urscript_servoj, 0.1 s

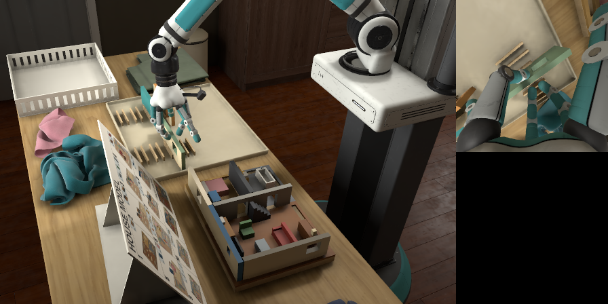R joints 20 45 95 16 46 -34, 595 -143 85, 0 21 -98, 100 3 1, 24, tips 0 -20 147, 112 -36 130, 12 16 146, -11 16 147, -112 -37 129. Torso joints 683. Base. Camera 920 954 867, -34 -73 -60, -92 40 3
servoj([0.3501, 0.7781, 1.6571, 0.2770, 0.7966, -0.5859])
rq_move(216)
set_thumb([0.000, -0.020, 0.147])
set_index([0.112, -0.036, 0.130])
set_middle([0.012, 0.016, 0.146])
set_ring([-0.011, 0.016, 0.147])
set_little([-0.112, -0.037, 0.129])
set_torso([0.683])
set_base([0.000, 0.000, 0.0000])

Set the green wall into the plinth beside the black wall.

servoj([0.3506, 0.8036, 1.6484, 0.2800, 0.7833, -0.5888])
rq_move(215)
set_index([0.112, -0.036, 0.129])
set_ring([-0.012, 0.017, 0.147])
set_little([-0.113, -0.037, 0.130])
set_base([0.000, 0.000, -0.0003])
